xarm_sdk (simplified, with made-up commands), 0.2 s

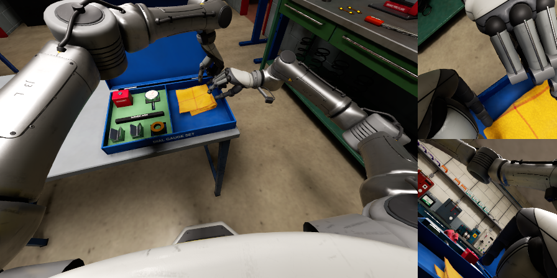R 612 -97 886, 8 79 -61, -7 62 78, 17, tips 14 26 134, 16 70 135, 7 47 80, -11 43 71. L 708 -75 880, -5 47 -88, -11 88 47, 11, tips 15 -31 134, 16 -70 136, 7 -47 80, -11 -43 71. Base. Head -8 54. Camera 129 -12 1271, 58 -8 -81, -14 -99 0
right.set_servo_cartesian([612.0, -97.2, 885.6, 128.0, 6.1, 178.7])
right.set_gripper_position(137)
right.move_thumb(14.5, 25.7, 134.5)
right.move_index(16.5, 70.3, 135.3)
right.move_middle(6.7, 47.1, 80.1)
right.move_ring(-10.8, 43.4, 71.2)
left.set_servo_cartesian([708.0, -74.8, 880.2, 152.0, 0.1, -173.2])
left.set_gripper_position(89)
left.move_thumb(15.4, -31.3, 134.3)
left.move_index(16.5, -70.0, 135.7)
left.move_middle(7.1, -46.8, 80.3)
left.move_ring(-10.7, -43.4, 70.9)
base.move(0.0, 0.0, 0.0)
head.move(-7.8, 53.9)

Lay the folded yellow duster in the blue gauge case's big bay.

right.set_servo_cartesian([607.5, -104.8, 914.6, 127.4, 6.2, 178.7])
right.set_gripper_position(145)
right.move_thumb(14.7, 25.8, 134.8)
right.move_index(16.5, 70.4, 135.0)
right.move_middle(6.6, 47.2, 80.4)
right.move_ring(-10.7, 43.3, 70.7)
left.set_servo_cartesian([703.6, -73.9, 911.9, 151.9, 0.1, -173.2])
left.move_thumb(15.2, -31.4, 134.3)
left.move_index(15.8, -70.2, 135.6)
left.move_middle(7.0, -46.9, 80.5)
left.move_ring(-10.8, -43.4, 71.0)
head.move(-7.9, 53.8)
